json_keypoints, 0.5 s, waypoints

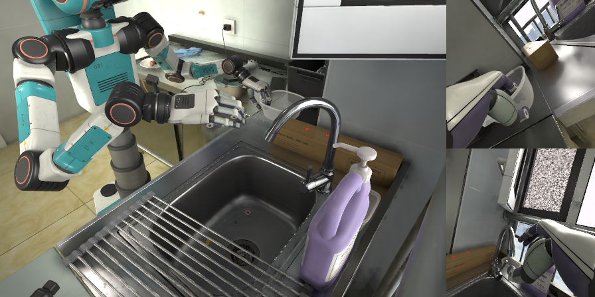R 624 -22 293, 27 67 -69, 77 28 58, 56, tips 15 12 122, 21 83 123, 4 83 123, -12 84 120, -28 85 106. L 393 469 39, 34 2 -94, -94 -7 -34, 15, tips 15 -34 120, 21 -63 122, 4 -66 122, -12 -66 120, -27 -68 107. Camera 983 -441 615, -54 60 -60, 76 65 -3
{"right": {"points": [591.5, -103.3, 375.2, 595.0, -33.0, 270.8, 653.3, -11.6, 314.8], "thumb": [15.0, 12.0, 121.7], "index": [21.1, 83.2, 122.8], "middle": [4.1, 83.1, 122.6], "ring": [-12.3, 84.1, 119.7], "little": [-27.9, 84.6, 105.7]}, "left": {"points": [351.8, 465.8, 151.3, 376.3, 467.4, 32.5, 409.4, 469.8, 44.6], "thumb": [15.4, -34.2, 120.4], "index": [21.0, -63.2, 122.5], "middle": [4.3, -65.8, 122.4], "ring": [-12.2, -65.6, 119.7], "little": [-27.2, -67.9, 107.4]}}

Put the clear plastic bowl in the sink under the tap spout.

{"right": {"points": [591.7, -103.3, 375.0, 595.0, -33.0, 270.5, 653.6, -11.6, 314.8], "thumb": [15.3, 12.1, 121.5], "index": [21.0, 83.4, 122.8], "middle": [4.1, 82.7, 122.9], "ring": [-12.4, 83.9, 119.6], "little": [-27.9, 84.6, 105.9]}, "left": {"points": [352.1, 466.0, 151.5, 379.3, 467.8, 33.7, 406.8, 469.7, 43.8], "thumb": [15.2, -35.8, 121.7], "index": [21.0, -61.9, 122.5], "middle": [4.4, -60.4, 122.6], "ring": [-12.2, -55.7, 119.7], "little": [-27.3, -61.1, 107.4]}}
